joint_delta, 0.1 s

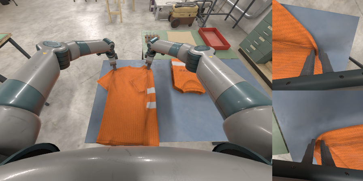R joints 75 10 -99 44 82 -64 -32, 805 -114 828, 15 1 -99, -93 33 -14, 19. L joints 79 18 -108 53 88 -59 -36, 796 191 826, 16 1 -99, 95 26 15, 18. Torso joints 790. Base. Head 0 57. Camera 128 0 1501, 54 0 -84, 0 -100 0

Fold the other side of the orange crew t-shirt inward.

R499494503482503499487509 L498494504482505497486510 B500500500
